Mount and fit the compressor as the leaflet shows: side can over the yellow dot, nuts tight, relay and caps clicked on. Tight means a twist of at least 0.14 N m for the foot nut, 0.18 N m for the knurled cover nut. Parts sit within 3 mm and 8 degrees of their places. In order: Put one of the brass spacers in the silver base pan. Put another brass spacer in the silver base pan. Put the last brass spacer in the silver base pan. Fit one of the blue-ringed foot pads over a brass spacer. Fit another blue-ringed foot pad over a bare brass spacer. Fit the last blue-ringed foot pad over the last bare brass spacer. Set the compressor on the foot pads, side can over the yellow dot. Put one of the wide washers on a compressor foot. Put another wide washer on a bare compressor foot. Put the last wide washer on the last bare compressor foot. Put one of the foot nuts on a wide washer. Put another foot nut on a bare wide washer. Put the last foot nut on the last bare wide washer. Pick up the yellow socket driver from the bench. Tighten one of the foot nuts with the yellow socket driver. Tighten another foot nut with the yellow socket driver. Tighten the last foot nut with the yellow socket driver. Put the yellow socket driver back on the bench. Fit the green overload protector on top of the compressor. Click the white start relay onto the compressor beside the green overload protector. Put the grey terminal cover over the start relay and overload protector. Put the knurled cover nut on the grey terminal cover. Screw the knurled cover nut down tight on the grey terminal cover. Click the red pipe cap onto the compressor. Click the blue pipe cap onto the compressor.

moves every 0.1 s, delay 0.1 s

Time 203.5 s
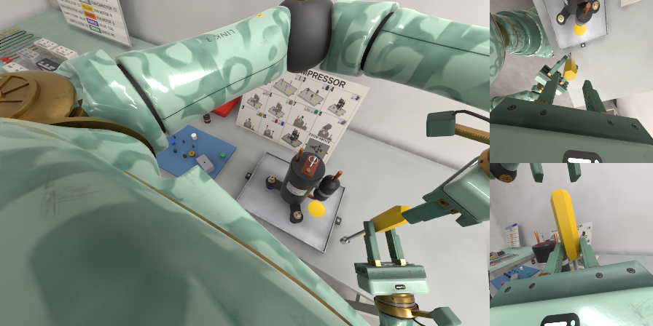C559 R568602278499474597600500501032e530605164 L568578277500600500586500552046e514532324 E544559

L498528500e498525500
L500526500e498524498
L500519500
L499512500
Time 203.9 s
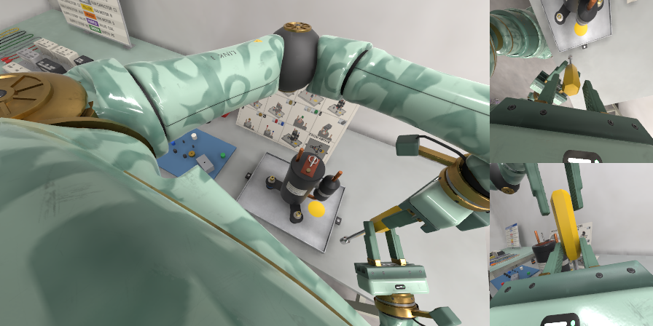C559 R568602278499474597600500501032e530605164 L567590277500600500586500551046e513542325 E544559

L499506500
hold
hold
L500499500500500500460
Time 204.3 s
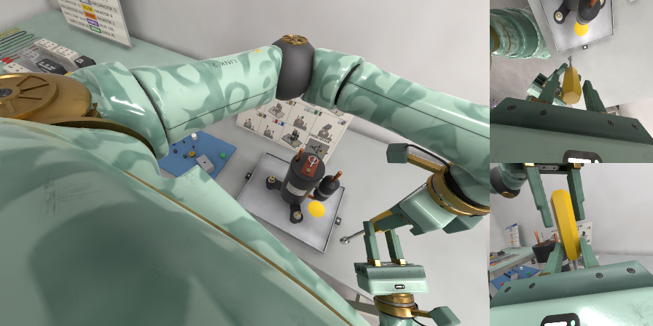C559 R569602278499474597600500501032e530605164 L567594277500600500586500551046e512545325 E544559

L500499500500500500460
L500499500500500500468
hold
hold
hold
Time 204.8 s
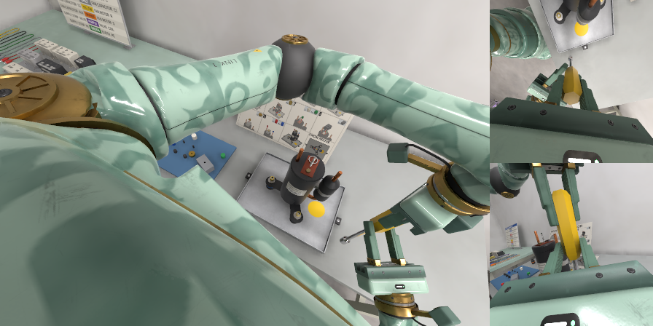C559 R569602278499474597600500501032e530605164 L567594277500600500586500551028e512545325 E544559

hold
hold
R499500500500500500528
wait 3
R500502491
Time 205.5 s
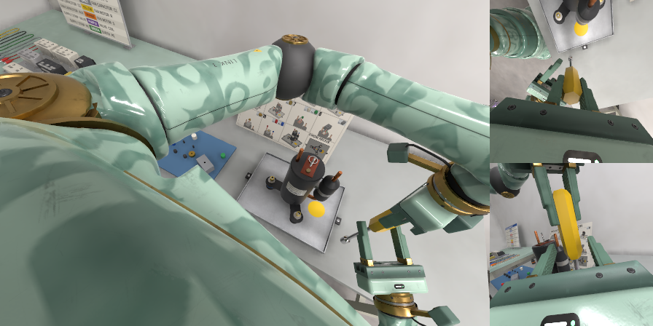C559 R568602279499474597600500501060e530605165 L567594277500600500586500551028e512545324 E544559

R500505477
R500509464
R500510458
R501510458 L497498501500496500500
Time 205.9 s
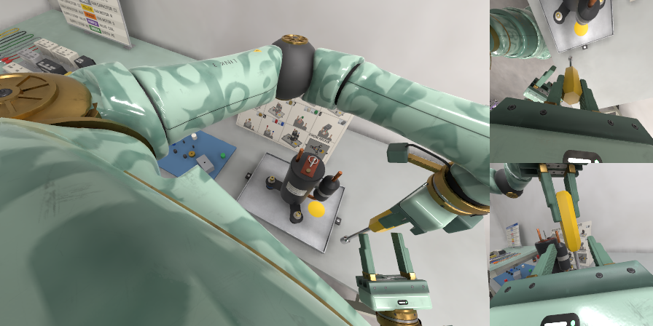C559 R569604270499474597600500501060e528602159 L567594277500600500586500551028e512545324 E544559

R501509463e486489485 L492496505500489500500
R500506473e485494494 L488495508500483500500
R499503487e491498500 L487495508500481500500
L488494508500481500500
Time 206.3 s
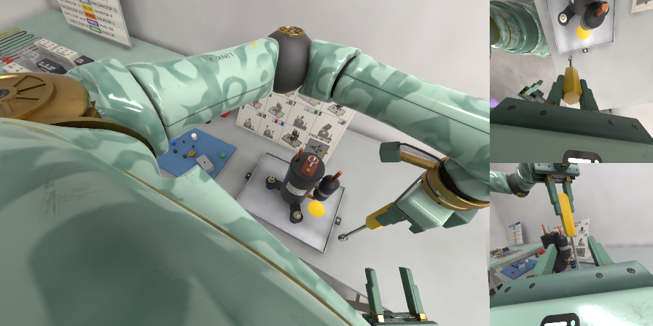C559 R569608255499474597600500501060e522597152 L564592279501600500578500562028e510543328 E544559

L488494508500482501500
L488495508500482501500
L487495509500482500500
L487495509500481500500
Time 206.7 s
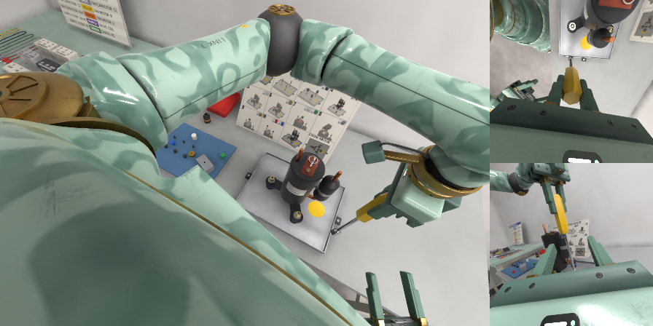C559 R569608254499474597600500501060e521597152 L559590282500600500558500581028e507538332 E544559

L487495508500481500500e490492510
L488495508500481500500
L488495508500482500500
L488495508500482500500
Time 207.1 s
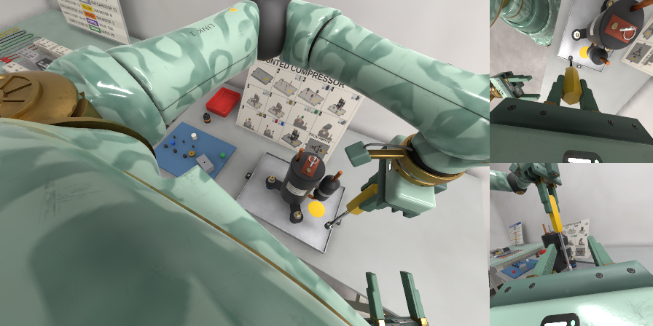C559 R569608254499474597600500501060e521597152 L554588286501600500534500594028e502534336 E544559

L487495508500482500500
L488495508500482500500
L488495508499481500500
L488495508499481500500
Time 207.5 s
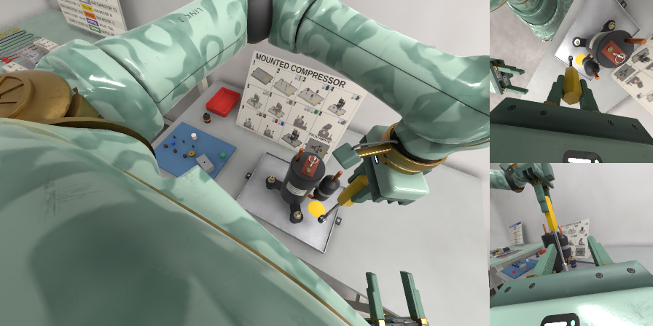C559 R569608254499474597600500501060e521597152 L549587289501600500508500600028e497529340 E544559

L487495509500482501500
L487495509500482501500e488491506
L488496508500482500500e488493506
L489498508500482500500e487494507
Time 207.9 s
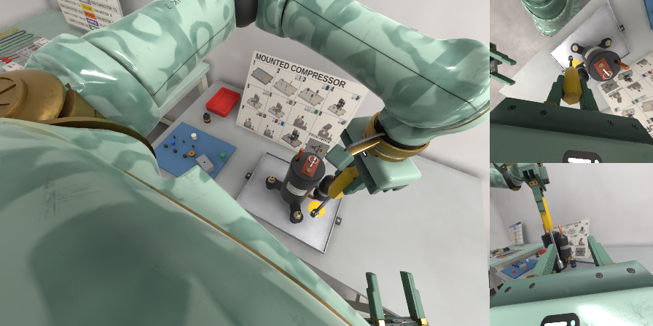C559 R569608254499474597600500501060e521597152 L544585293500600500481500598028e492525343 E544559

L489502507500483500500e489497506
L492503505500487500500
hold
L499500501
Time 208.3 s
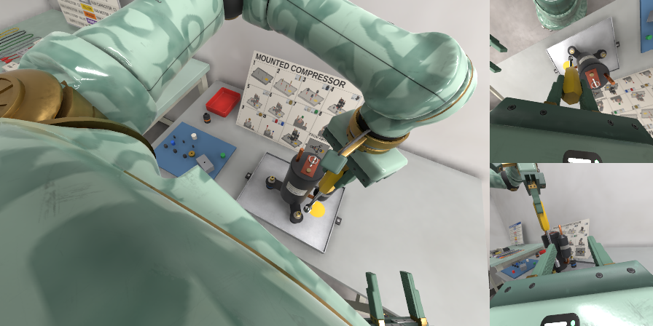C559 R569608254499474597600500501060e521597152 L539585296500600500458500591028e487523346 E544559

hold
hold
L495500497
L491501494
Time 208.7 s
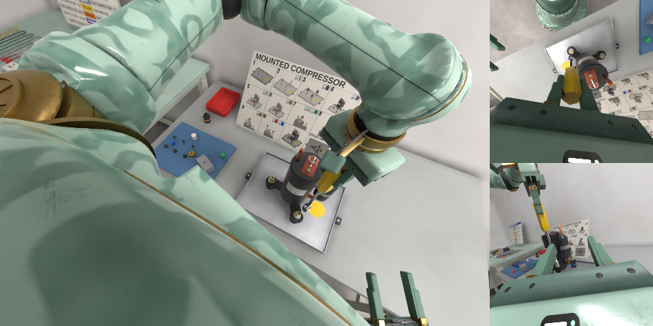C559 R569608254499474597600500501060e521597152 L539586296500600500457500590028e487523346 E544559

L489501493500499500500
L490501495
L494502497
L498502499
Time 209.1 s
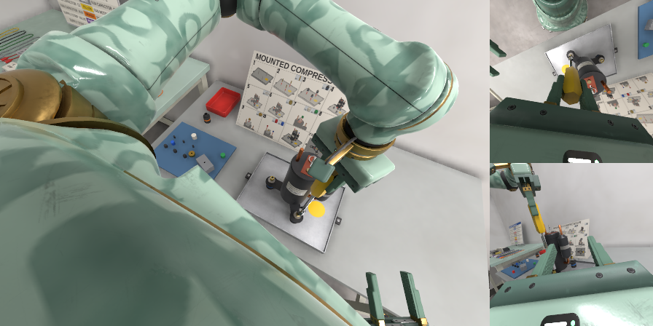C559 R569608254499474597600500501060e521597152 L535587294500600500456500590028e486523346 E544559

L499502499
L499503500
L500504500
L500505500
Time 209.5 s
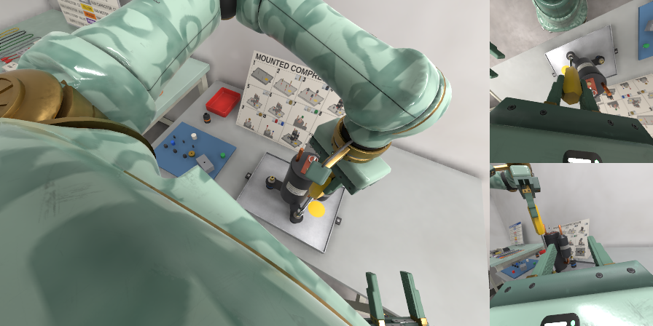C559 R569608254499474597600500501060e521597152 L535588293500600500456500590028e486524346 E544559

hold
hold
hold
L501504500500500500506
L502508500
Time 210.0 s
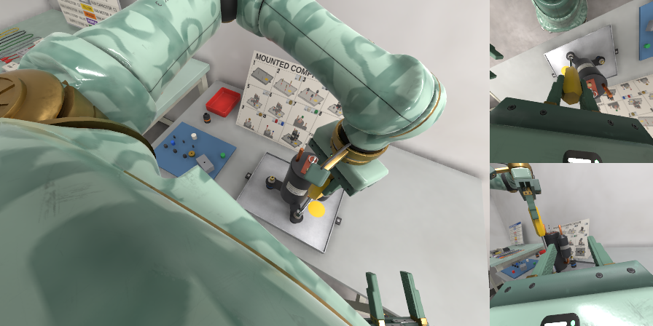C559 R569608254499474597600500501060e521597152 L535589293500600500456500590028e486525346 E544559

L504508501
L505505502501500499500
hold
L502501501
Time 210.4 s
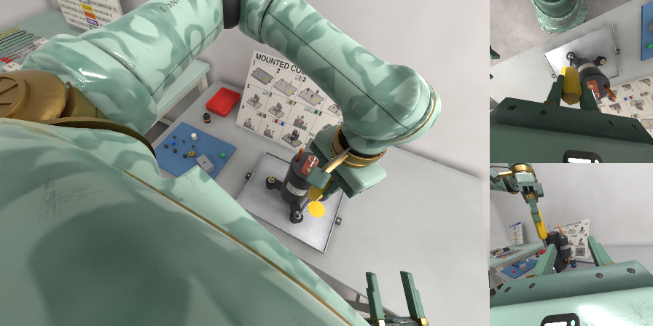C559 R569608254499474597600500501060e521597152 L536593294499600500456500590029e487527346 E544559

L501500500
L500500500
L500500500500500500517
hold
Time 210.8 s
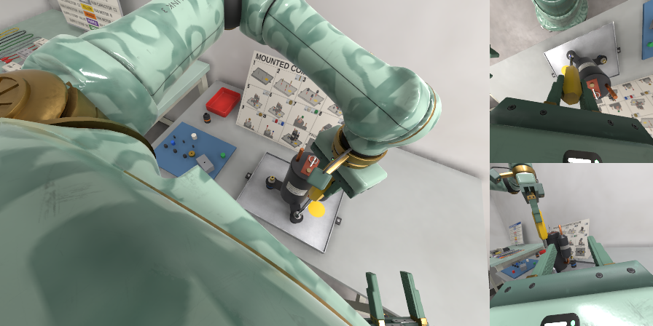C559 R569608254499474597600500501060e521597152 L537593294500600500456500590028e488527346 E544559

hold
hold
L499500500500497500500
L500500500500481500500
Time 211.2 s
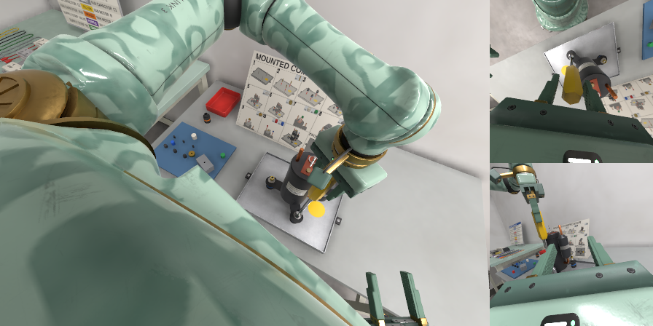C559 R569608254499474597600500501060e521597152 L537593294500600500456500590045e488527346 E544559

L500500500500463499500e501490498
L500499499500454499500
L499499500500452500500
L500499500500452500500
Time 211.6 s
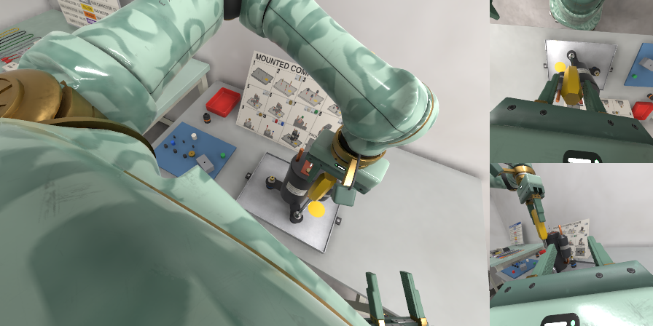C559 R569608254499474597600500501060e521597152 L537593294500600500422500563045e488523346 E544559

L500500500500455500500e501486497
L500500500500471500500
hold
hold
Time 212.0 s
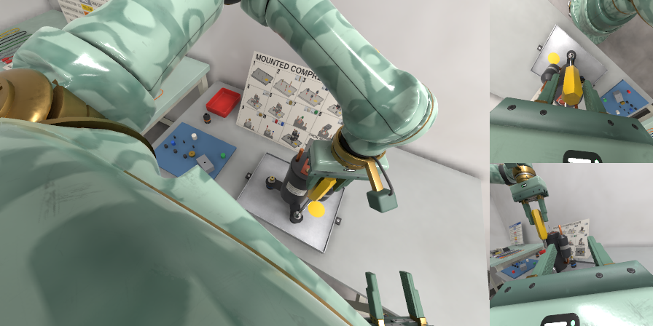C559 R569609254499474597600500501060e522597152 L537594294500600500400500507045e489518344 E544559

hold
L500499500500500500497
hold
hold
L499500500500500500497
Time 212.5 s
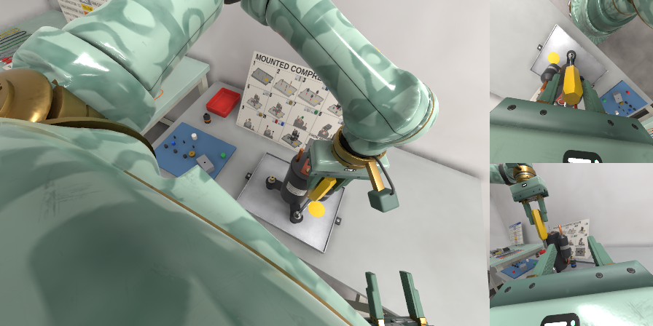C559 R569609254499474597600500501060e522597152 L537593294500600500400500507042e489518344 E544559

hold
L500500500500500500497
hold
L500499499500500500497
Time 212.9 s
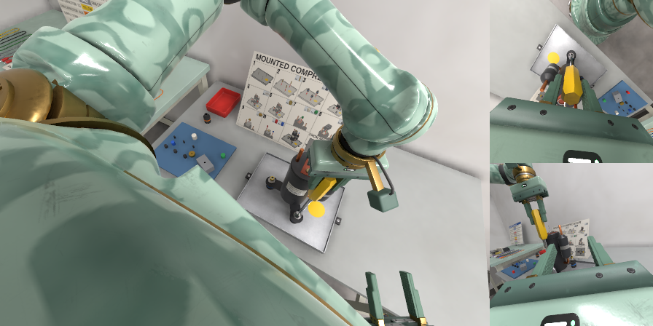C559 R569609254499474597600500501060e522597152 L537593294500600500400500507036e489518344 E544559

hold
L500500500500500500497
L500500500
L499500500500500500497
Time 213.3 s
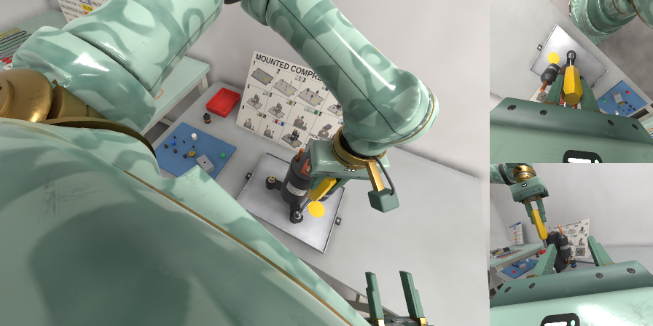C559 R569609254499474597600500501060e522597152 L537593294500600500400500507030e489518344 E544559

hold
L500499500500500500497
hold
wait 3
L499499500500513500500
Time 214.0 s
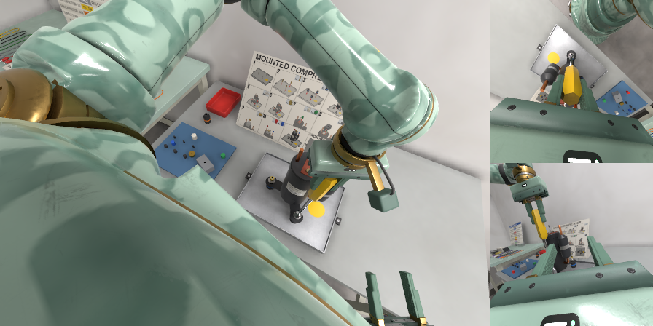C559 R569609254499474597600500501060e521597152 L537593294500600500400500507028e489518344 E544559

L499500500500535500500
L500500500500551500500e498520505
L500500499500557500500
L500500500500558500500
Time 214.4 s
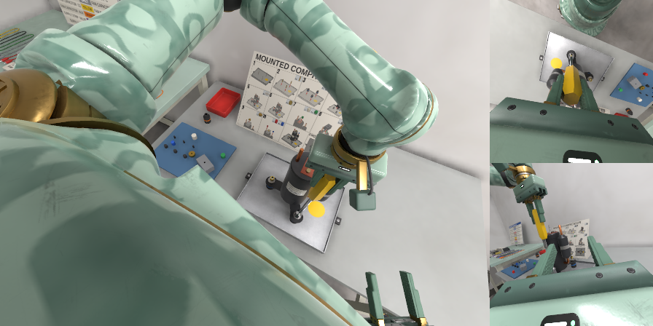C559 R569608254499474597600500501060e521597152 L537593294500600500412500547028e488521345 E544559

L500500500500558500500
L500499500500557500500e498520502
L500499499500558500500
L500500500500558500500
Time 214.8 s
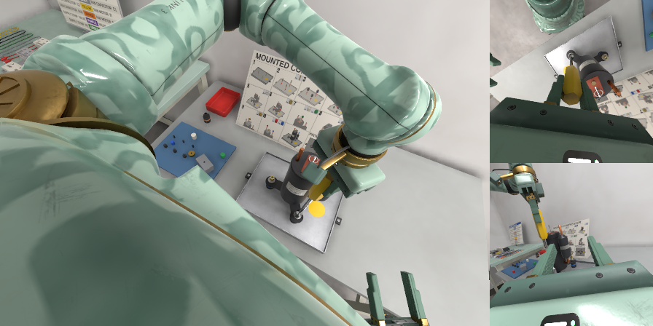C559 R569608254499474597600500501060e521597152 L537593294500600500476500597028e487529346 E544559

L500500500500558500500e498521500
L500500500500557500500
L500500500500557500500
L500500500501557500500e500520498
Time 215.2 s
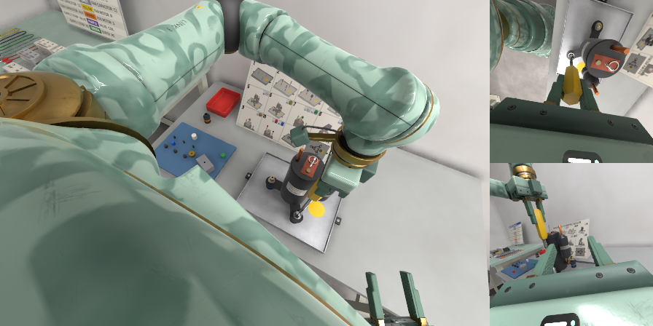C559 R569608254499474597600500501060e521597152 L537593294500600500557500582028e487538347 E544559

L500499499501558500500
L500499499500557500500
L500499500500557500500e499521496
L500500500500557499500
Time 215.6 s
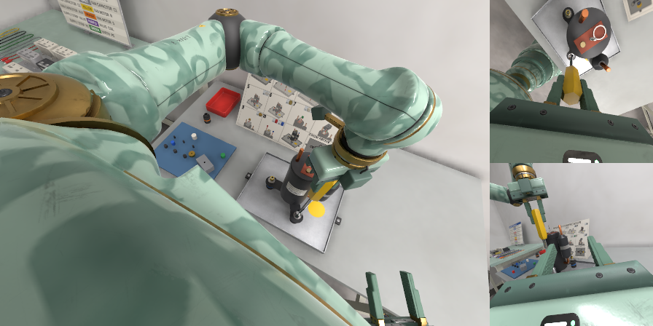C559 R569608254499474597600500501060e521597152 L537593294499600500599501513028e487546345 E544559

L500500499500558499500
L500500499500558500500e500521494
L500500499500557500500
L500500500499557500500
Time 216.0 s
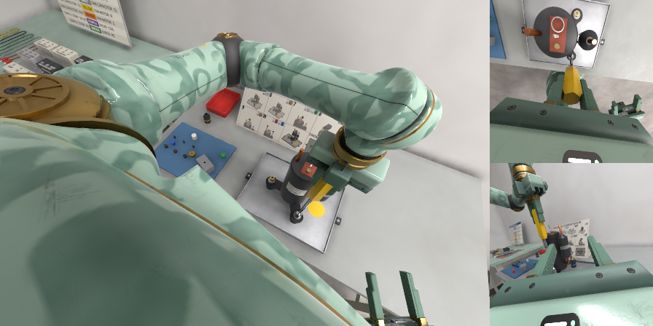C559 R569608254499474597600500501060e522597152 L537593294500600501576501435028e487554343 E544559

L500500500500557500500e499509497
L500499500500557500500e500503499
L500499499500557500500e500500500
L500499500500557500500e500499500
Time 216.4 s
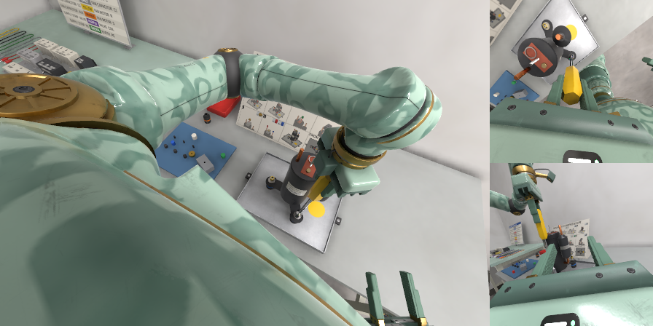C559 R569608254499474597600500501060e522597152 L537593294500600500503500400028e487559342 E544559

L500499500501558500500e500499500
L500499500501545500500
L500499500501523500500
hold
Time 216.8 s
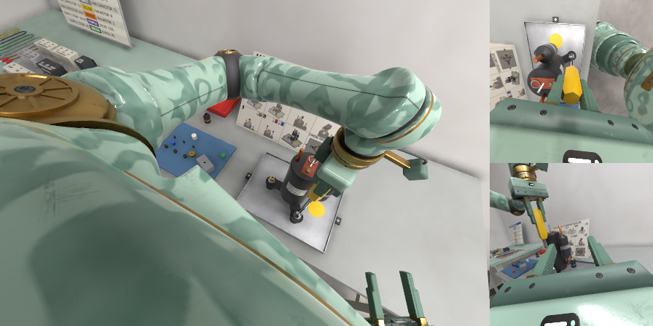C559 R569608254499474597600500501060e522597152 L537593294500600500432500426028e487560341 E544559

hold
L500499500500500500517
hold
hold
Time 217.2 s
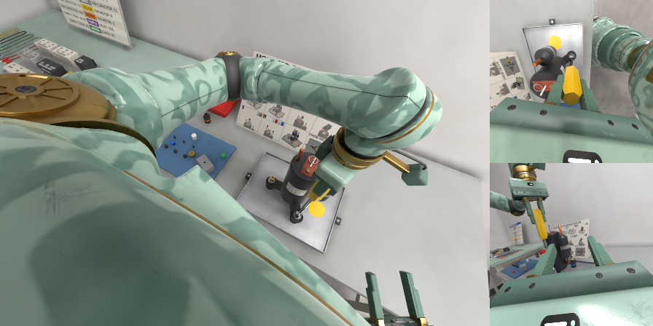C559 R569608254499474597600500501060e522597152 L537593294500600500428500430033e487560341 E544559

hold
L499500500501496499500
L499500500500478499500
L500500500500457500500
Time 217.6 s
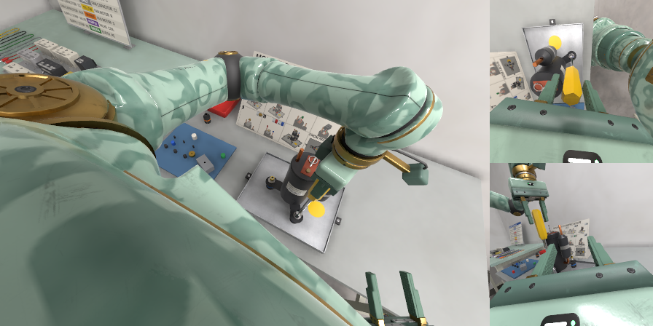C559 R569608254499474597600500501060e521597152 L537593294500600500429500430045e487560341 E544559

L500500500500447500500
L500499500500445500500
L499499500499445500500e499481506
L499499500499445499500
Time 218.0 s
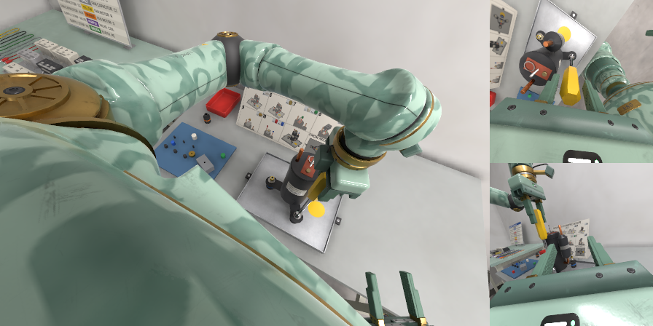C559 R569609254499474597600500501060e521597152 L537593294500600501491501400045e487551344 E544559

L500500500500445499500
L500500500500445500500e501482503
L500500500500445500500
L499499500500445500500
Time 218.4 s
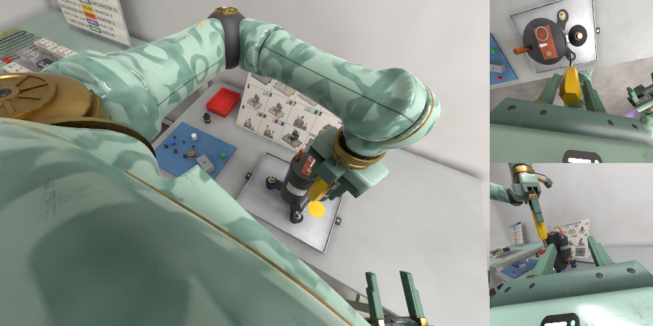C559 R569608254499474597600500501060e521597152 L537593294500600500566500425045e487544346 E544559

L499499500500444500500e501482501
L500499500500445500500
L500500500500445500500
L500500500500445499500
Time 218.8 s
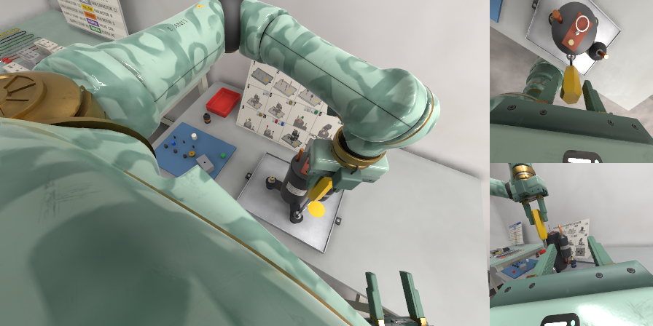C559 R569608254499474597600500501060e522597152 L537593294500600500600500496045e487536346 E544559

L499499500500445499500
L499499500500445500500e501484499
L500499499499445500500
L500500499499445500500
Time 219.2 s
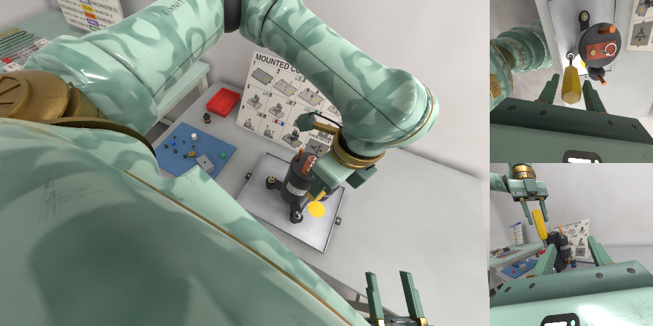C559 R569608254499474597600500501060e522597152 L537593294500600501572499569045e488528346 E544559

L500500500500445500500
L500499500500444500500
L500499500500445499500
L499500500500445499500e501485496
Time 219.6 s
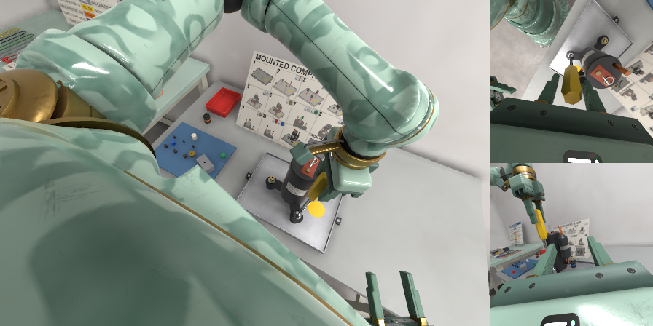C559 R569608254499474597600500501060e521597152 L537593294500600500500500600045e489520345 E544559

L499500500500445500500
L499499500500445500500
L500499500500445500500
L500499500500448500500
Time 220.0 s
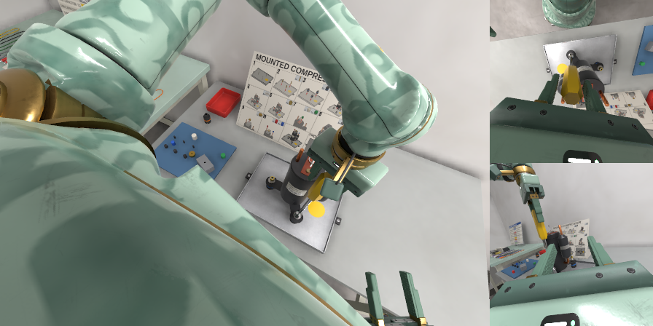C559 R569609254499474597600500501060e522597152 L537593294500600500428500570045e490512342 E544559

L500499500500467500500
L500499500500488499500
hold
L499500500500500500500
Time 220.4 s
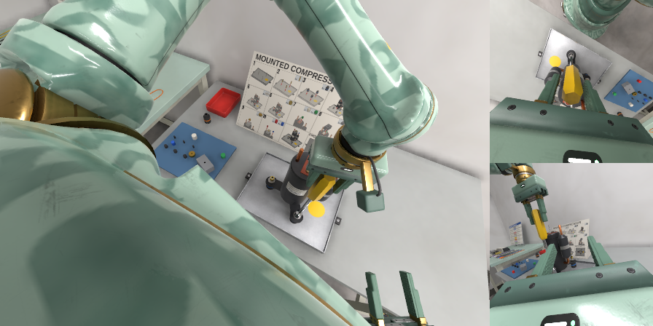C559 R569609254499474597600500501060e521597152 L537593294500600500404500527045e490507340 E544559

hold
L500500500500500500497
hold
L500500500500500500497
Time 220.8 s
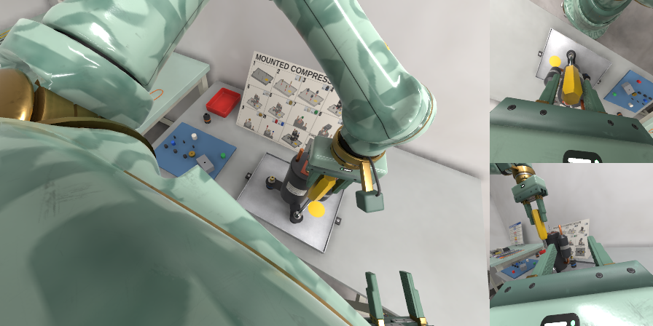C559 R569609254499474597600500501060e521597152 L537593294500600500404500527042e490507340 E544559

hold
L500499500500501500497
hold
L499500500500500500497
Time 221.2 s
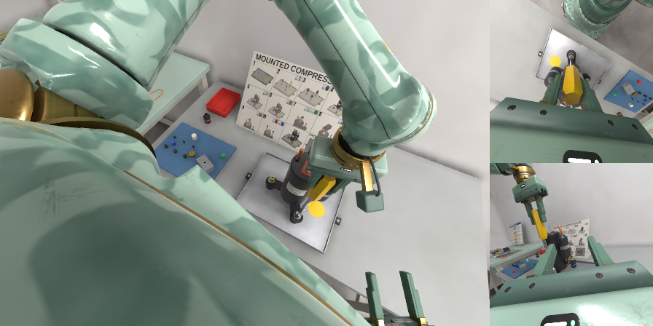C559 R569609254499474597600500501060e521597152 L537593294500600500404500527036e490507340 E544559

hold
L500500499500500500497
hold
L500499500500500500497
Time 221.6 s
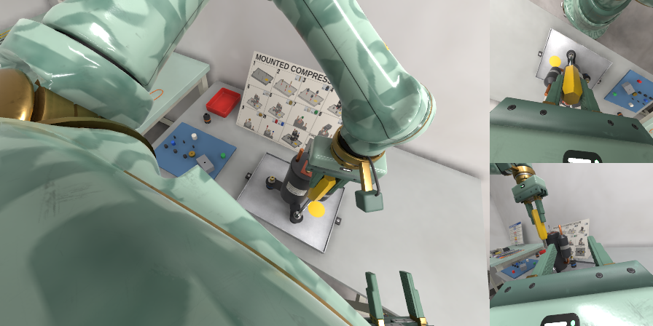C559 R569609254499474597600500501060e522597152 L537593294500600500404500527030e490507340 E544559

hold
L499499500500500500497
hold
L500499500500500500497
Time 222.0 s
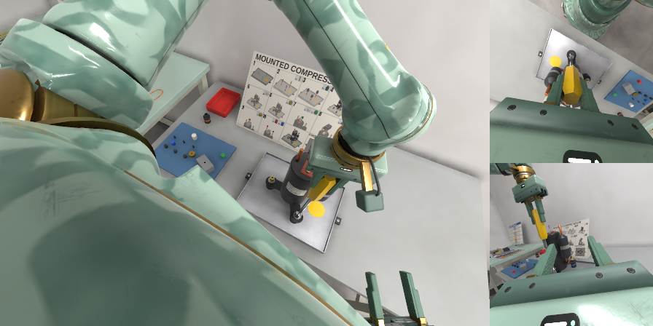C559 R569609254499474597600500501060e521597152 L537593294500600500404500527028e490507340 E544559

hold
L500500500500512500500
L500500499500535500500e498516507
L500500499500551500500
